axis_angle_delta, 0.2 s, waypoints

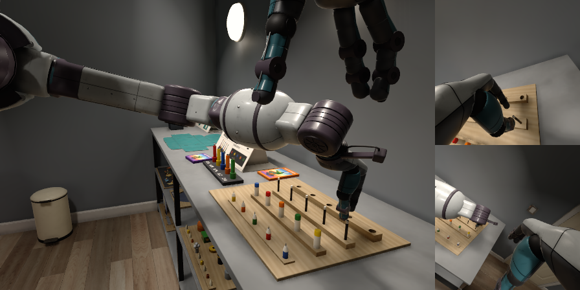R 546 -408 406, 0 0 -100, 100 0 0, 119, tips 21 -14 152, 30 130 154, 6 130 155. L 837 -203 107, 7 4 -100, -89 -44 -7, 12, tips 21 -35 153, 23 -81 155, 8 -54 93. Base. Camera 323 -657 415, 36 90 -23, 93 -37 -2

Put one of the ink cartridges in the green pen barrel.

left position: 0.1 0.1 -1.3; gripper: 1.1; thumb: 0.0 0.1 0.0; index: 0.0 0.0 0.0; middle: 0.0 0.0 0.0
base: 0.0 0.0 0.0
